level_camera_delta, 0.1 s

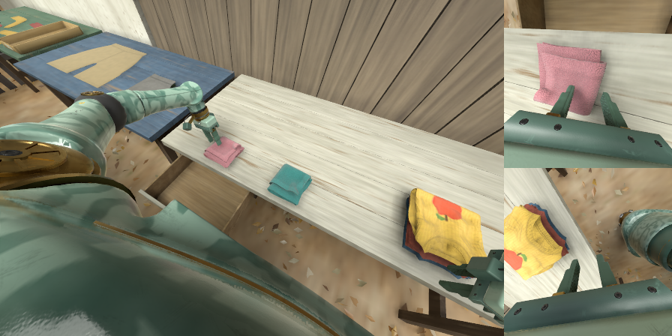R 432 432 5, 7 99 12, -73 13 -67, 32. L -167 554 521, 25 95 -17, -74 30 60, 50. Base. Head 32 56. Camera 1374, 0 83 56, 100 0 0

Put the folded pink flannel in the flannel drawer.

R500500500 L501512500500500500500 B500500500
